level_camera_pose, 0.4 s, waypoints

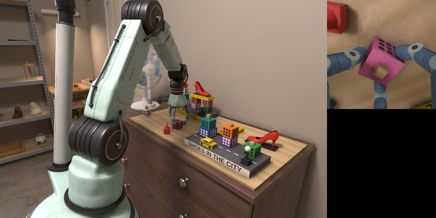R 64 356 895, 0 100 0, 45 0 89, 42, tips 0 -28 145, 26 13 146, -27 13 146. Base. Camera 1275, 0 30 95, 100 1 0
R516589474500600500545500589042t500500500i500500500m500500500 B500500500

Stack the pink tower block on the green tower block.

R516588474500600500545500589027t500507498i485494494m515494494
